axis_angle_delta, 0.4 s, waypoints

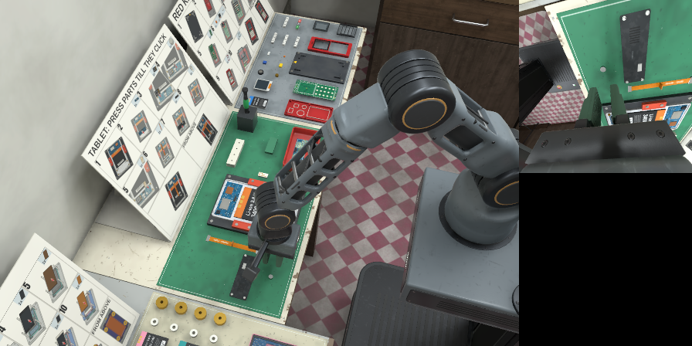R 450 178 59, 0 0 -100, 100 1 0, 18. Base. Camera 294 742 1121, 19 -57 -80, -96 -29 -1

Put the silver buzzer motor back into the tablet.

position: 0.0 1.3 -1.1; rotation: 0.92 0.38 -0.07 0.3
base: 0.0 0.0 0.0
